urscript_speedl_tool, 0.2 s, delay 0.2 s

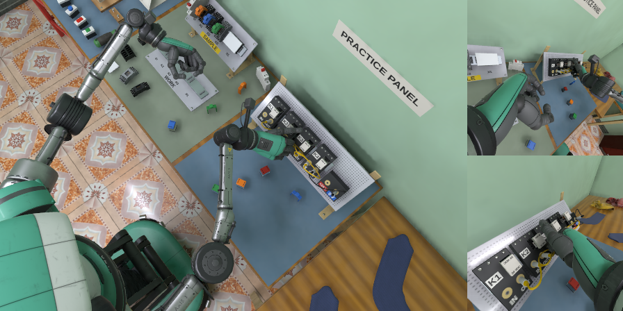R 149 984 379, 38 79 47, 86 -11 -51, 0, tips 65 96 80, 23 53 79, 5 56 83, -12 51 78, -29 49 69. L -131 886 523, 23 47 -85, -90 -23 -38, 12, tips 18 -28 106, 18 -66 108, 6 -44 74, -10 -40 66, -22 -39 60. Base. Camera 1125, 0 95 30, 100 0 0

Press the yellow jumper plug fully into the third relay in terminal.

speedl(in_tool([0.001, -0.001, 0.002, 0.00, 0.00, 0.00]), a=5) # right
rq_move(255) # right
set_thumb([0.000, 0.000, 0.000]) # right
set_index([0.000, 0.000, 0.000]) # right
set_middle([0.003, -0.006, 0.005]) # right
set_ring([0.000, 0.000, 0.000]) # right
set_little([0.000, 0.000, 0.000]) # right
speedl(in_tool([0.000, 0.000, 0.000, 0.00, 0.00, 0.00]), a=5) # left
rq_move(224) # left
set_thumb([0.000, 0.000, 0.000]) # left
set_index([0.000, 0.000, 0.000]) # left
set_middle([0.000, 0.000, 0.000]) # left
set_ring([0.000, 0.000, 0.000]) # left
set_little([0.000, 0.000, 0.000]) # left
set_base([-0.001, 0.000, 0.00])
